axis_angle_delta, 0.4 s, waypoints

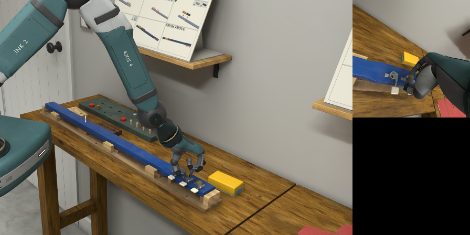R 487 305 935, 2 1 -100, 83 56 2, 3, tips 18 33 106, 18 58 108, 7 44 67. Base. Camera 682 -700 1547, -21 89 -39, 97 25 5

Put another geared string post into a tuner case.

position: 0.0 0.0 -0.5; gripper: 0.0; thumb: 0.0 0.1 -0.1; index: 0.0 -0.4 -0.2; middle: 0.0 0.0 0.0
base: 0.0 0.0 0.0
